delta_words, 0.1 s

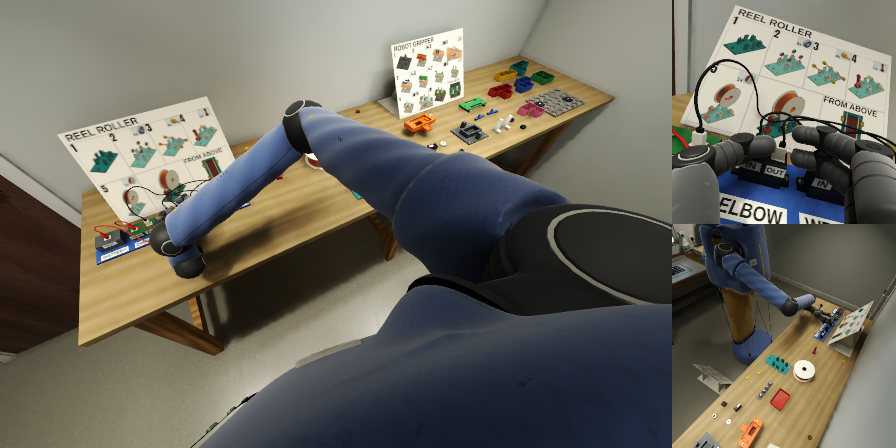R -522 639 523, -50 10 86, 83 -22 51, 17, tips 0 -21 157, 15 18 160, -15 19 160. Base. Camera 1555, 0 82 57, 100 0 0

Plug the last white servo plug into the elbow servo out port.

R left 1 tipaway 0 open 3t500497502i500500500m500500500 B500500500
